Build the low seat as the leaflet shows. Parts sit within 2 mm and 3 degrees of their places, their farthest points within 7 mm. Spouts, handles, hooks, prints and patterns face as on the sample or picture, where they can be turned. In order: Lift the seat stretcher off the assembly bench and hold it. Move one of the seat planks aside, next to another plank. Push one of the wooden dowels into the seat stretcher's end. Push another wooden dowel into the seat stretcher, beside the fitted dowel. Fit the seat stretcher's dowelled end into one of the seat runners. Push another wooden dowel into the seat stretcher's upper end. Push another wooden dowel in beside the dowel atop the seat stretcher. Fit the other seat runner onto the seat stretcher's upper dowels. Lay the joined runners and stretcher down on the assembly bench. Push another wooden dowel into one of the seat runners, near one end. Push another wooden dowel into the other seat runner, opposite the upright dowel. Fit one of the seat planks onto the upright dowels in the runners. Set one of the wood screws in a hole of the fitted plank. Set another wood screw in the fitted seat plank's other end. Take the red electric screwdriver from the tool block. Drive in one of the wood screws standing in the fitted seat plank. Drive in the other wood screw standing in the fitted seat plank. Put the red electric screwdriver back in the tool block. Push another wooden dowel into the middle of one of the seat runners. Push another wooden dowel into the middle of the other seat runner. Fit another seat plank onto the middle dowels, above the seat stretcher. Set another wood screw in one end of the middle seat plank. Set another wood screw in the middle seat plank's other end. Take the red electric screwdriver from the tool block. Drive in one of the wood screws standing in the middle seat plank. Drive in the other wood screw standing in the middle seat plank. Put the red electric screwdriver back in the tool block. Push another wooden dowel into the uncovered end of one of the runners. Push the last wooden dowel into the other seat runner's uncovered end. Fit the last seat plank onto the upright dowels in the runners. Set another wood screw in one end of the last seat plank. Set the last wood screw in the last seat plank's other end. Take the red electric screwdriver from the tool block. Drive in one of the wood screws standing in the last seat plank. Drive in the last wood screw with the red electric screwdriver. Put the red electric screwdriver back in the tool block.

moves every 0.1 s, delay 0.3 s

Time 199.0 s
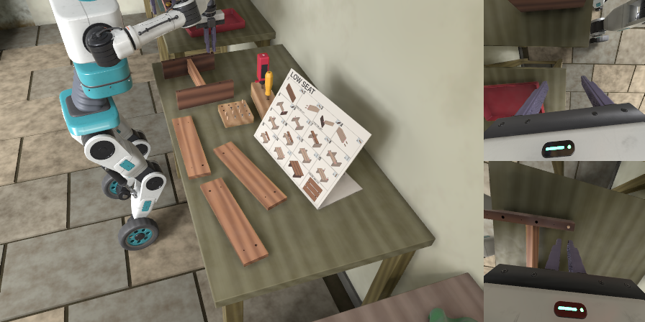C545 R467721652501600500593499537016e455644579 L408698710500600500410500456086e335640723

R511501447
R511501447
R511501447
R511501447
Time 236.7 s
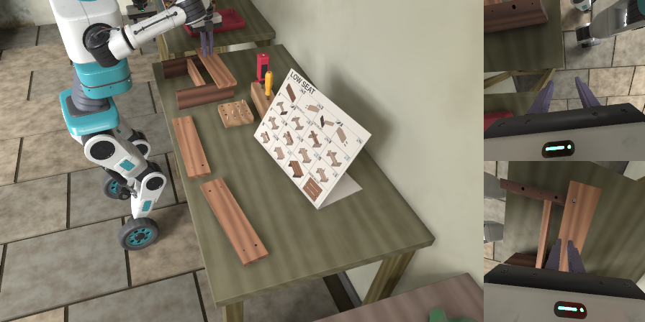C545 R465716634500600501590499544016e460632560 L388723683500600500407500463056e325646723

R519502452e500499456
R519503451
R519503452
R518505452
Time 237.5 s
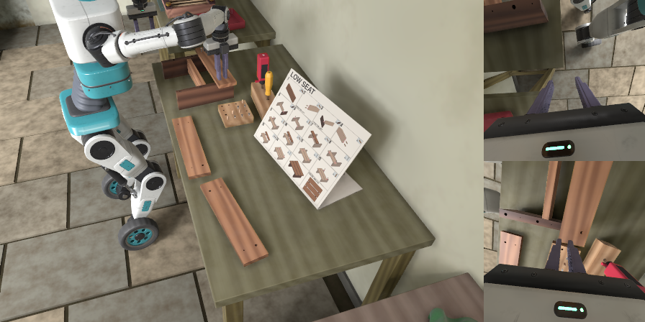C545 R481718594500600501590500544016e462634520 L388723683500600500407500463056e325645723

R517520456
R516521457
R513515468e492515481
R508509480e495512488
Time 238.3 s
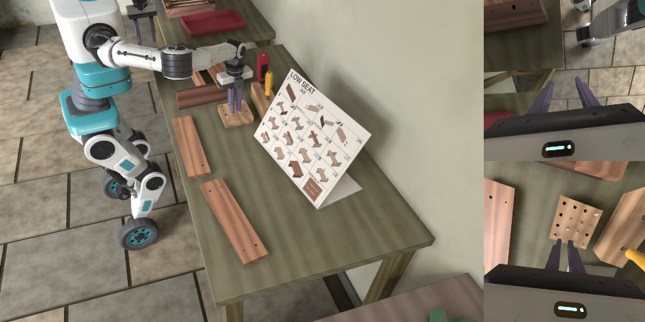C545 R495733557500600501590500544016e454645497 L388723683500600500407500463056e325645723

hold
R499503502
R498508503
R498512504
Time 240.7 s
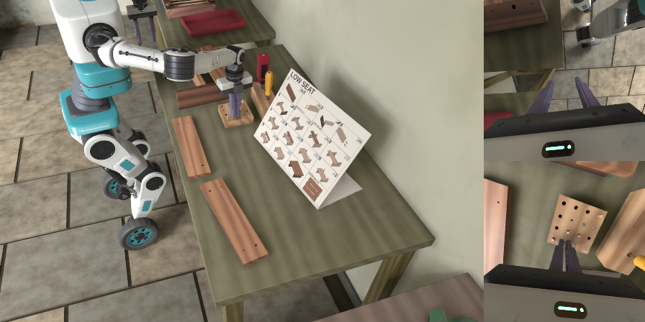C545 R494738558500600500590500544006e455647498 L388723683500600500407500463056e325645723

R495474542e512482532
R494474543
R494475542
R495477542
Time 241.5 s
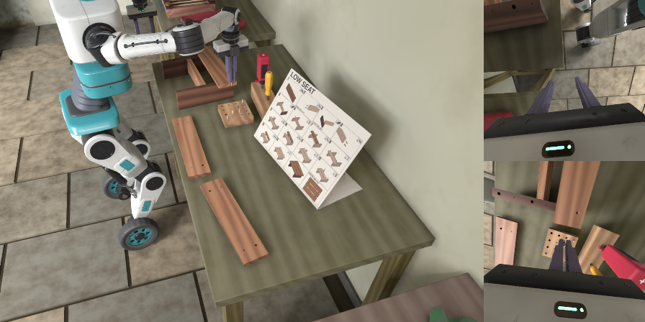C545 R490714587500600500590500544006e462635519 L388723683500600500407500463056e325645723

R499501510
hold
hold
hold
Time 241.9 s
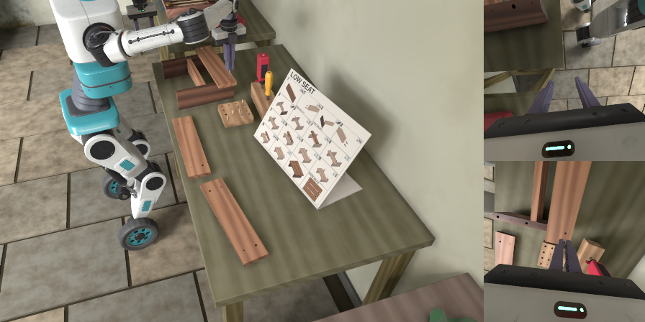C545 R489712603500600500590500544006e464634532 L388723683500600500407500463056e325645723

hold
R498508503
R497515505e501502507
R497514504
R499508502
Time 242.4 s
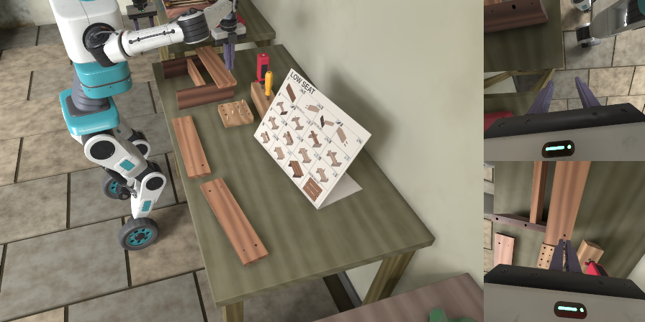C545 R488712603500600500590500544006e464635533 L388723683500600500407500463056e325645723

R500507500
R500506500
R500504500
hold
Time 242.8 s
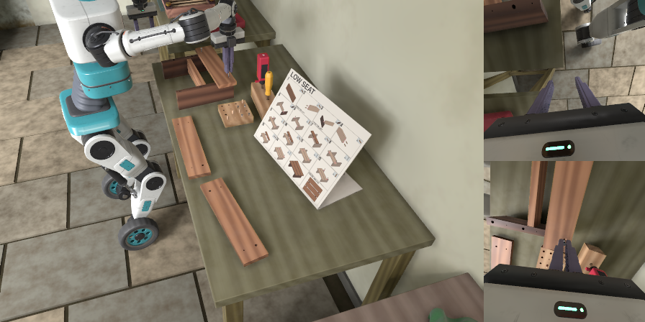C545 R487718605500600500590500544006e464636535 L388723683500600500407500463056e325645723

hold
hold
R500499500
R500494500
R502488498
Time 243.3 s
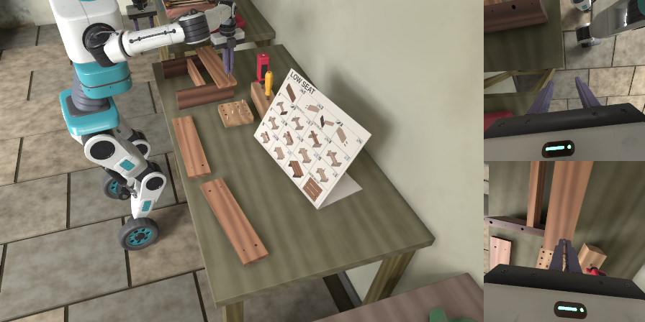C545 R487718605500600500590500544006e464636535 L387723683500600500407500463056e325645723

R503485496
R502488495
R501493497
hold
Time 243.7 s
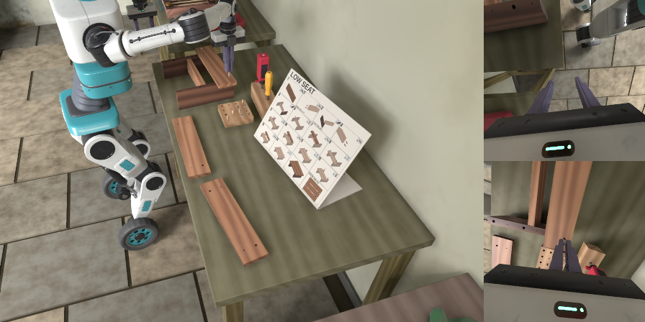C545 R488716605500600500590500544006e464635534 L388723683500600500407500463056e325645723

R500499500
hold
hold
hold
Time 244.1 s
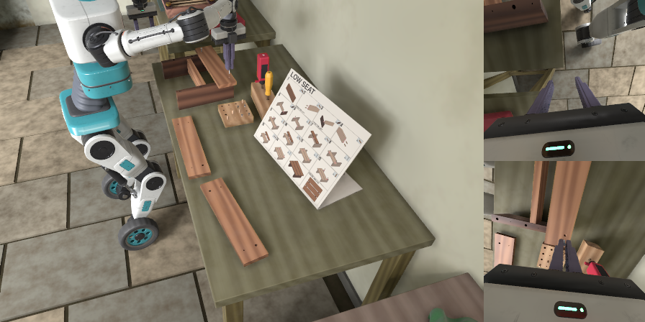C545 R488712603500600500590500544006e464634533 L388723683500600500407500463056e325645723

R499508503
R498515505
R498514504
R499509502
R500507500
R500507500
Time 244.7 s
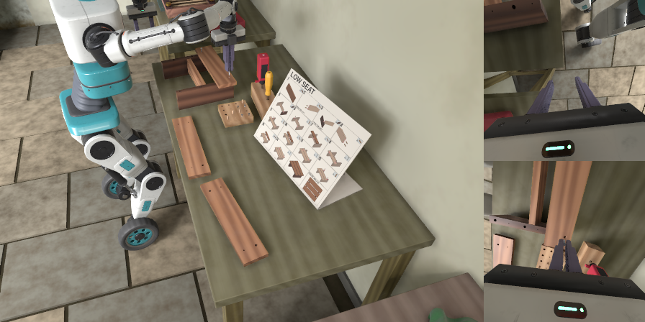C545 R488715604500600500590500544006e464635534 L388723683500600500407500463056e325645723

hold
hold
hold
R500499500
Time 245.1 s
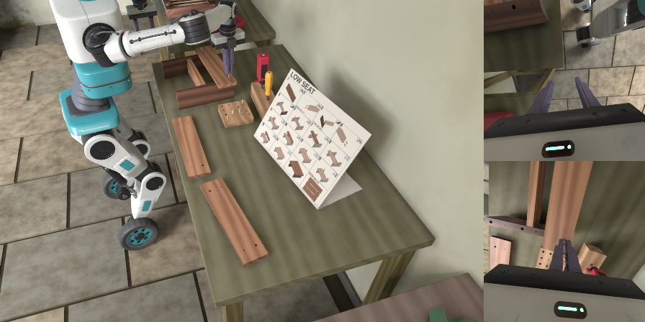C545 R487718605500600500590500544006e465637534 L387723683500600500407500463056e325645723

R500494499
R501488498
R502485496
R502488496
R502493497
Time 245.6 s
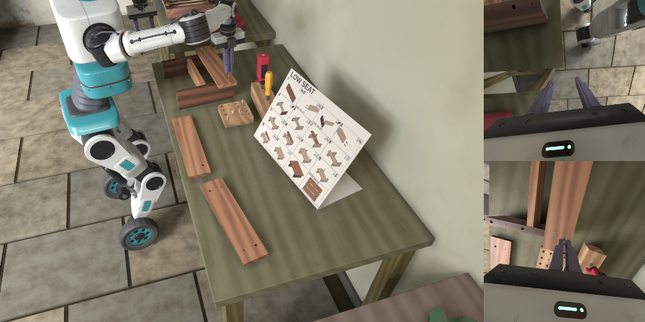C545 R488717605500600500590500544006e464636534 L388724683500600500407500463056e325645723

hold
R500499499
hold
hold
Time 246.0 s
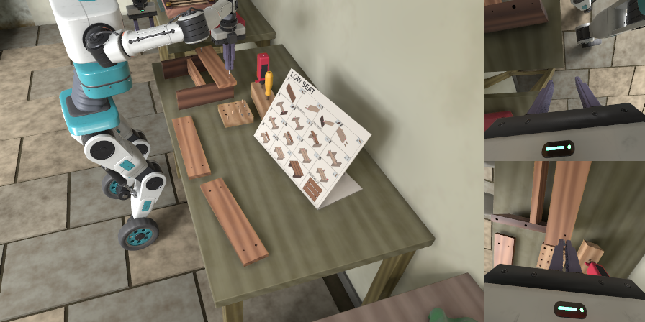C545 R488712603500600500590500544006e464634533 L388723683500600500407500463056e325645723

hold
R498508504
R496515508
R497514506
R499509503
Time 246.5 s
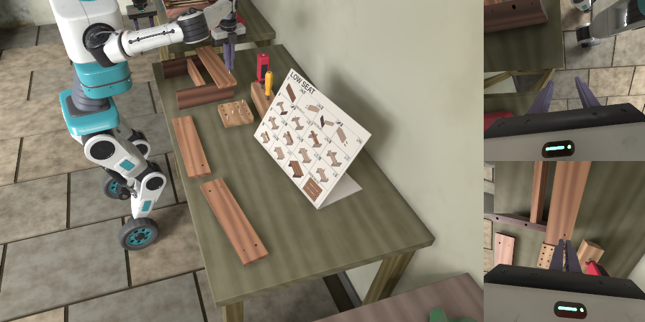C545 R488712603500600500590500544006e464634532 L388723683500600500407500463056e325645723

R500507500
R500506500
R500504500
hold
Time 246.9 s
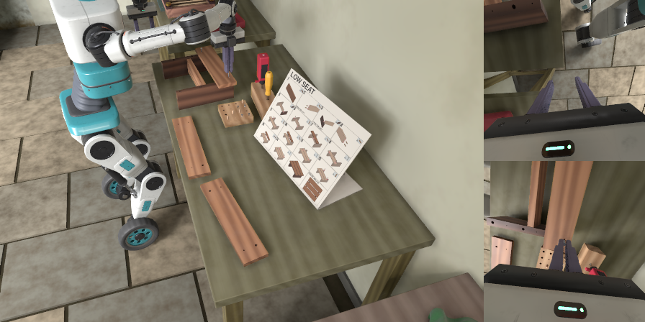C545 R487717605500600500590500544006e465636535 L388723683500600500407500463056e325645723

hold
hold
R500507500
R500512500500500501510
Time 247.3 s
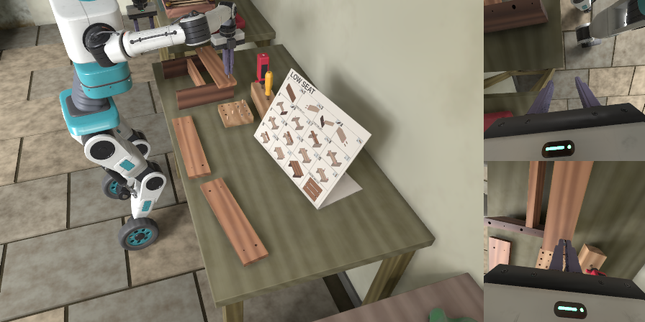C545 R487719605500600500590500544006e465637535 L388723683500600500407500463056e325645723

R500509500
hold
hold
R501499500e499495502
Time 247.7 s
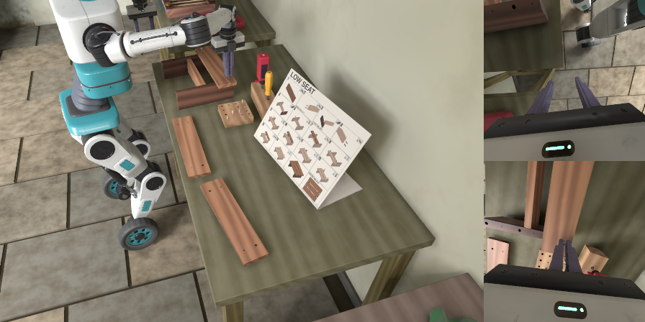C545 R487722605500600500590500544006e465639535 L388723683500600500407500463056e325645723

R501491500e498492501
R501482500500499499500
R504477499499495498500
R507478497499490498540
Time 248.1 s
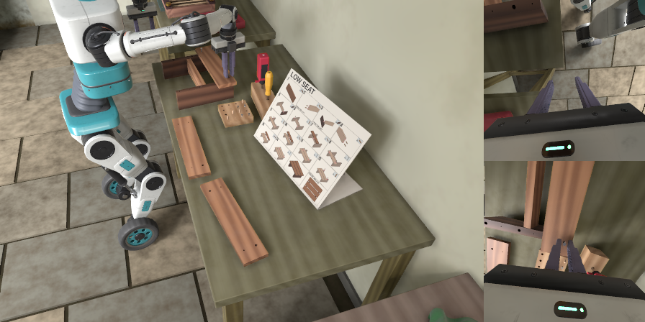C545 R487722605499600500590500544016e465638535 L388723683500600500407500463056e325645723

R510481496498486497540
R512484495498483496540
R513485495498482496540
R514485495498483496540
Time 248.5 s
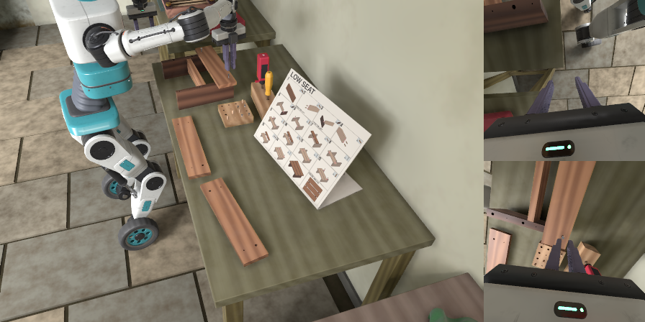C545 R490713604502600499585498553016e464634535 L388723683500600500407500463056e325646723

R514486495498483496527
R513486495498483496500
R513485496498483496500
R513485496498482496500
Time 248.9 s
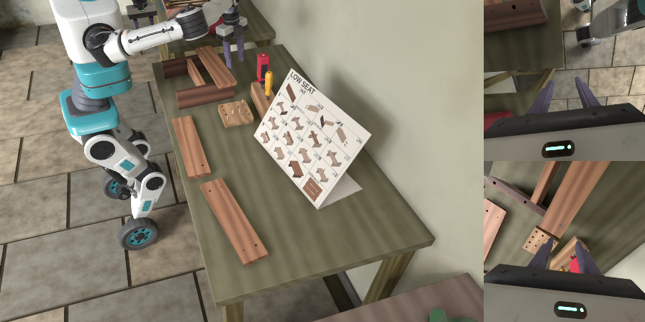C545 R495706602509600498567496574064e463632534 L388723683500600500407500463056e325646723

R513486495498482496500
R513486495498483496500
R513486496498483496500
R512487497498483496500e497493495
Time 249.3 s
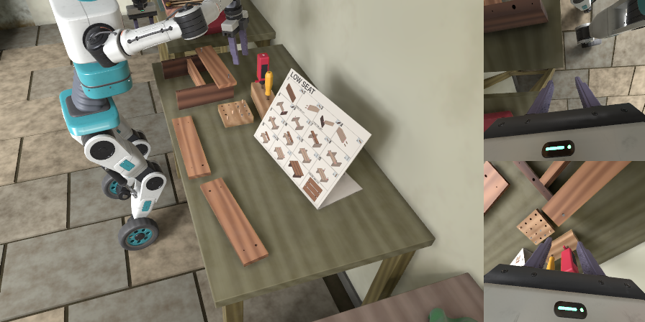C545 R501699600515599498544495589064e462630532 L388723683500600500407500463056e325646723

R510488497498483496500
R510489497498483496500
R513488496498483495500
R516487495498483495500
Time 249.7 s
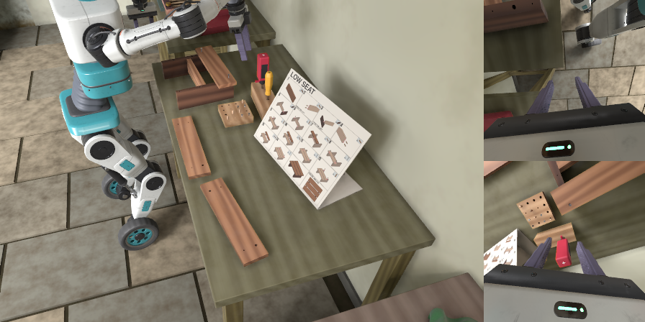C545 R506694599521598500523495597064e462628530 L388723683500600500407500463056e325645723

R515492495498482496500
R513500496498483497500
R510504497499488497500
R506504498500493498500
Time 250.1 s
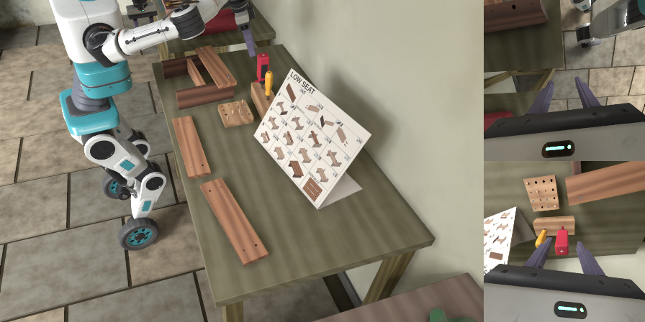C545 R512689597527596503496498600064e461628527 L388723683500600500407500463056e325645723

R502502500500496499500
hold
R500501500
hold
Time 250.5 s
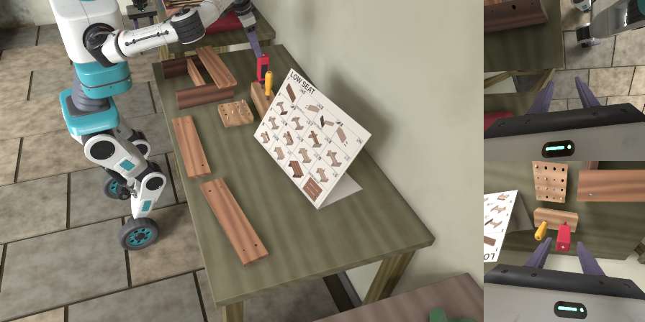C545 R516689595530595507476500597064e461629524 L388723683500600500407500463056e325645723

hold
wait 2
R502507500
R506516501
R510526501
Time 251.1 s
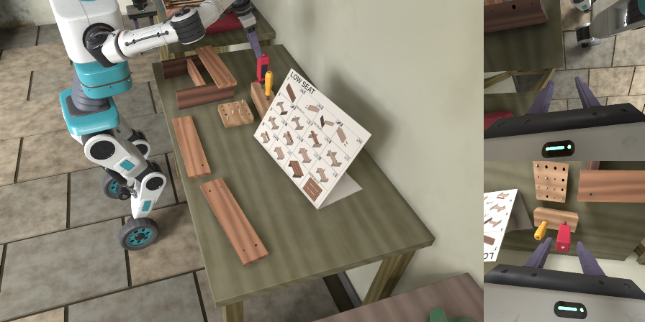C545 R516690596530595508476500597064e461630524 L388723683500600500407500463056e325645723

R511531502
R510530502500501500500
R509526502
R508522502
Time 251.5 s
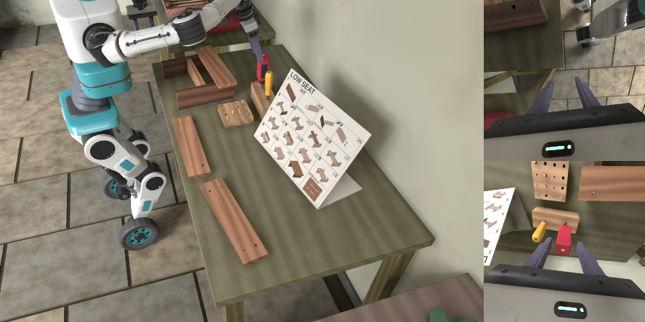C545 R519696596530595507476500597064e462633525 L388723683500600500407500463056e325645723

R506520502
R506519501
R506518501e502505505
R504511501
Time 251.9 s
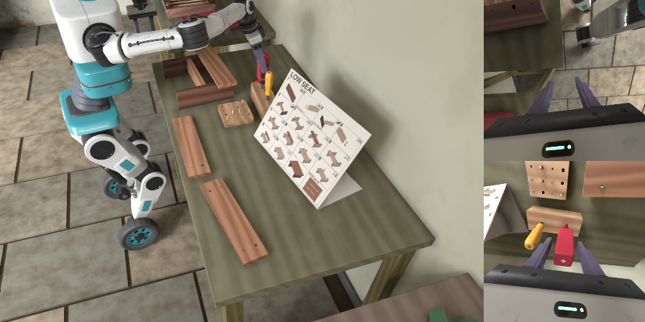C545 R523708597530595507476500597064e464638527 L388723683500600500407500463056e325645723

R501503501
hold
R500500500500500500464
hold
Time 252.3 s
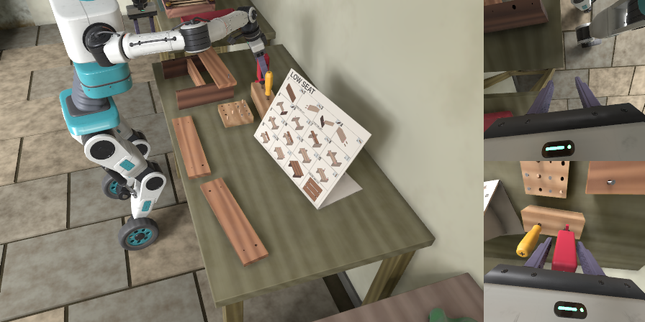C545 R525715597530595507477500597064e465641529 L388723683500600500407500463056e325645723

hold
hold
hold
hold
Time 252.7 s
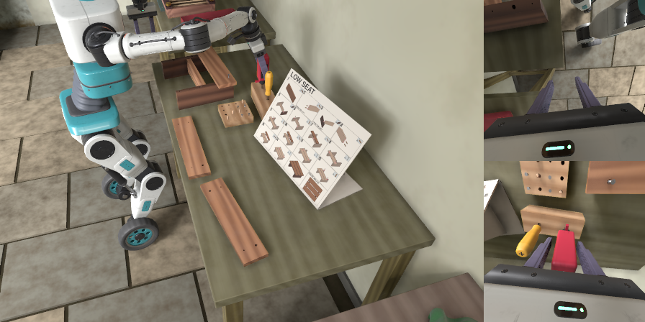C545 R525715597530595507476500597061e465641529 L388723683500600500407500463056e325645723

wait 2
R500494499 L505500494496500498460
R500487499 L512500487492500497460
R500477500 L518499479488500495460
R500470501 L523499473485500494460
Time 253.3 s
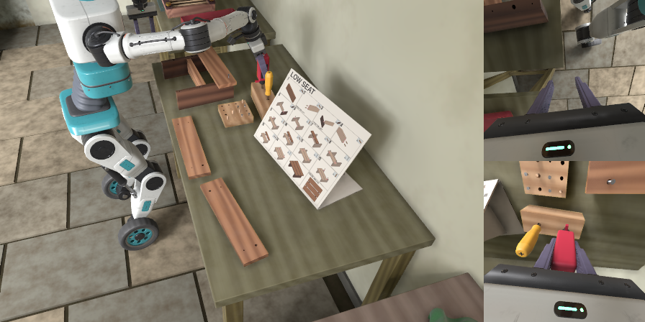C545 R525715597530595507476500597042e465641529 L388723683500600500407500463056e325645723

R499468501 L525499471483500493480
R500470501 L525499471482500493500
R499472501 L525498471483500493500
R496474504 L525497471483500493500e509501501
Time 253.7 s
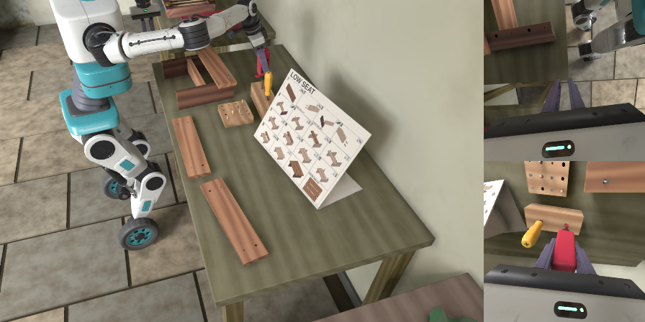C545 R525709597529595507477500597042e464638529 L394723676506599486407500463020e326646723

R484480515 L525497471482500492500
R471485527 L525497473482499492500
R463489534e496486517 L524498473483499493500
R462490535 L523499474484500493500
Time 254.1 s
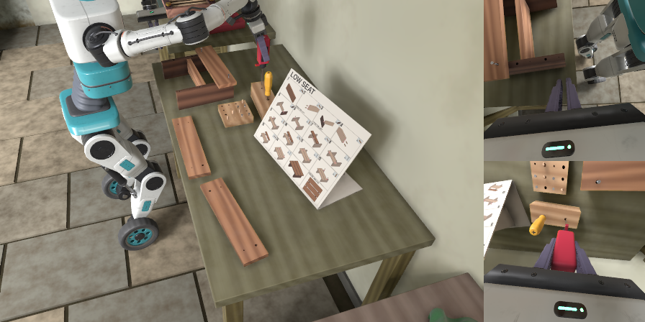C545 R524695598530595507476500597042e463633530 L406722661516590458407499464011e330647724

R462492535 L516503481489500495500
R462492535 L508508489
R462491536 L503512493499500499500
R462491535 L501513494
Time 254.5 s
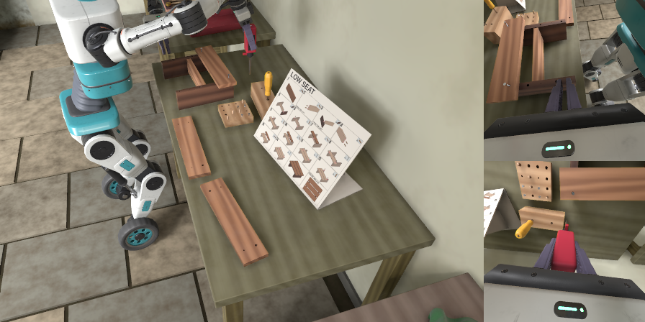C545 R510690611530595507477500597042e462628537 L417722649525574437407500463011e336651724

R462491535 L500508497
R462492535
R462493535e487490533
R462494536
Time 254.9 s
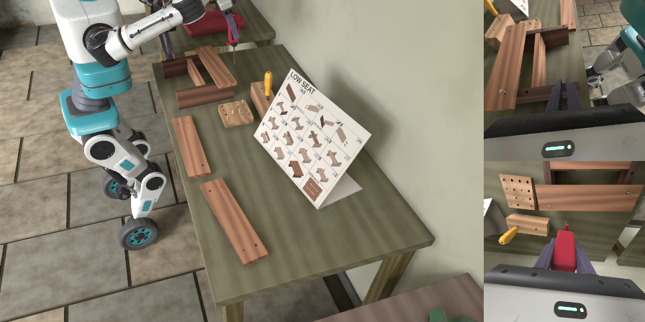C545 R493687627530595507477500597042e459624548 L420726645526571434407500463011e340654724

R463494536
R463494535
R464495534
R466498532
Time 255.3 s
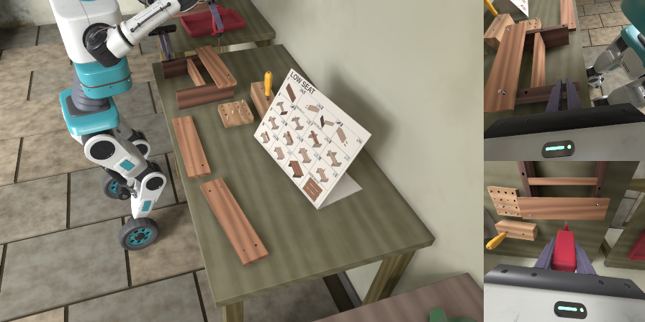C545 R478684641530595507477501597042e454620563 L420726645526571434407500463011e340654724

R474503524
R484507515
R493505507
hold
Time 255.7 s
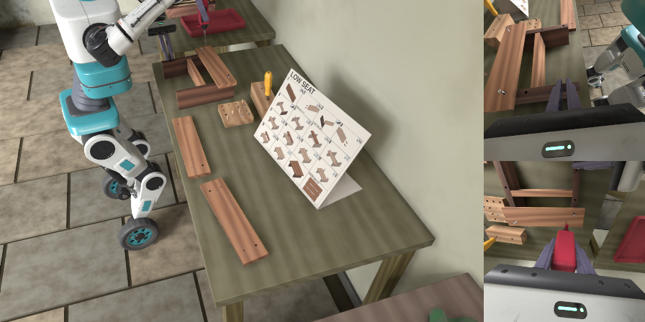C545 R460682658530595507477501597042e446620578 L420726645526571434407501463011e340654724

hold
hold
L500505500
L500508500
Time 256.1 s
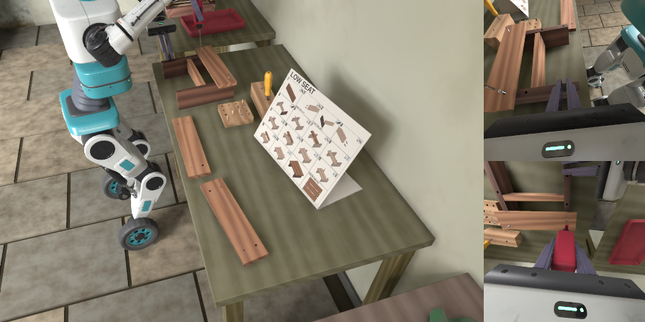C545 R456685662530595507477500597042e443621582 L420726645526571434407500463011e340654724

hold
hold
hold
hold
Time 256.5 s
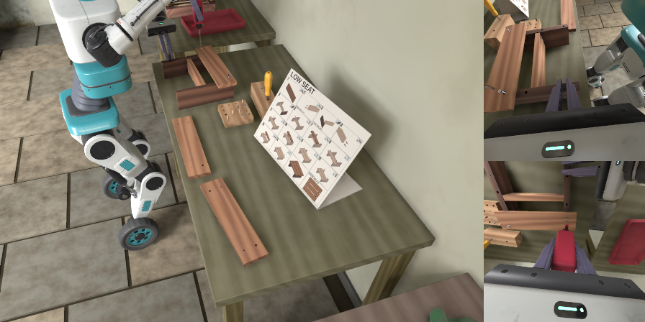C545 R456684662530595507476500597042e443621582 L420726645527570434407501463011e340654724

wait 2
R501504501
R501509501
R501509500
R501506500
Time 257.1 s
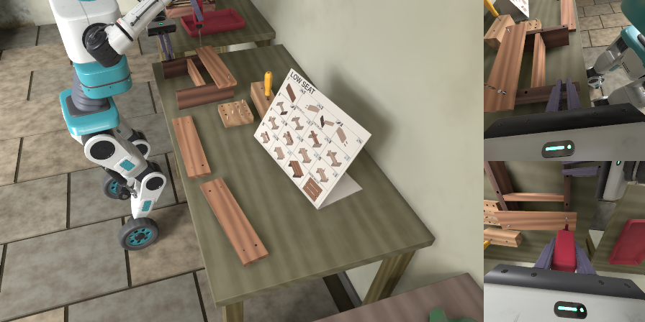C545 R456684662530595507476500597042e443621582 L420726645527570434407501463011e340654724

R501505500
R501507500
R501508500
R502511500 L500509500
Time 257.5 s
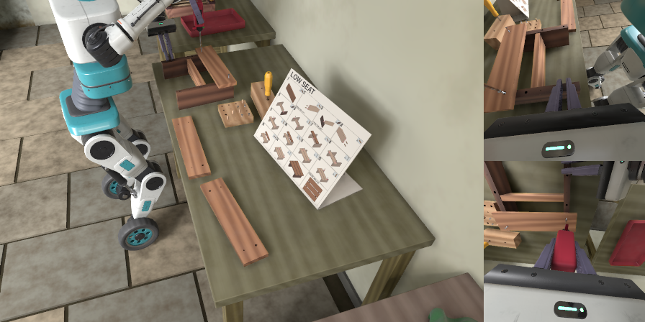C545 R456688662530595507477500597042e444622582 L420726645527570434407501463011e340654724

hold
hold
R501511501
hold
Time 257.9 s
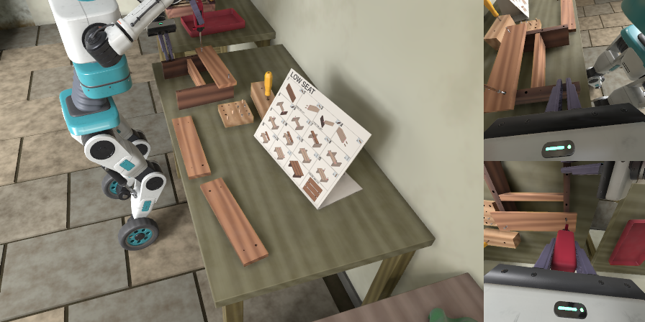C545 R456688662530595508476499597042e445623582 L420726645527570434407501463011e340654724

hold
hold
hold
hold
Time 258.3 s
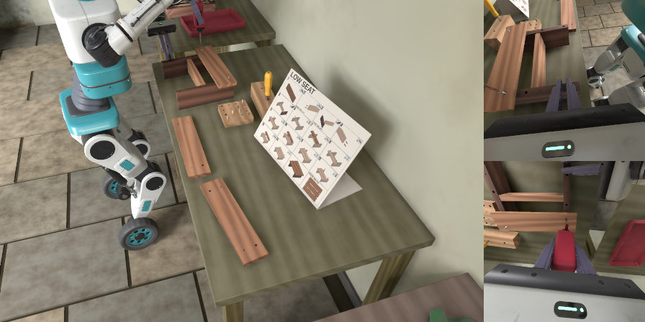C545 R456688662530595508476500597042e444623582 L420726645527570434407501463011e340654724

hold
R502513501
R503517501
R503517501
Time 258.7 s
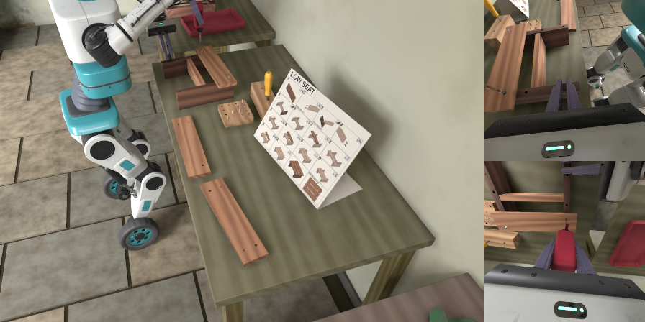C545 R456689662530595507476500597042e444623582 L420726645527570434407501463011e340654724

R503518501
hold
hold
hold
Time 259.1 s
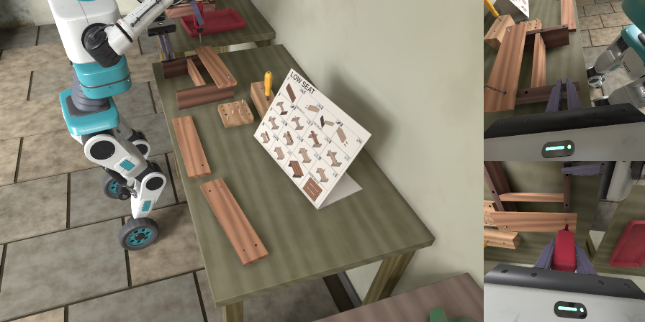C545 R456689662530595508476500597042e445623582 L420726645527570434407501463011e340654724

R503517501
hold
hold
hold
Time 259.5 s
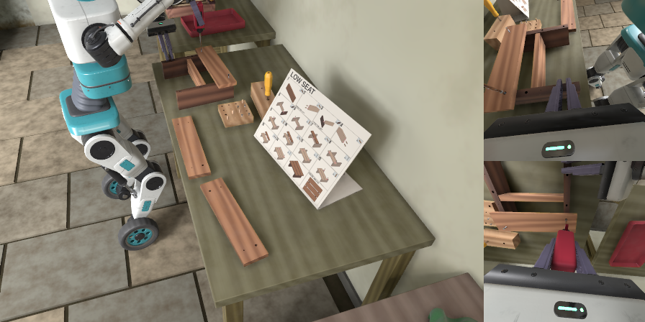C545 R456689662530595508476500597042e445624582 L420726645527570434407501463011e340654724

hold
hold
hold
R502515501
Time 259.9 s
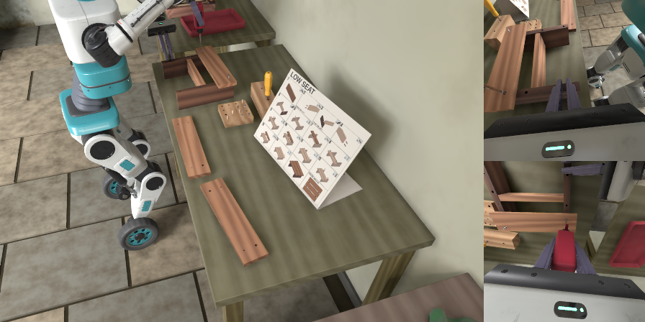C545 R456690662530595508476500597042e445624582 L420726645527570434407501463011e340654724

R502515501
hold
R503515501
hold
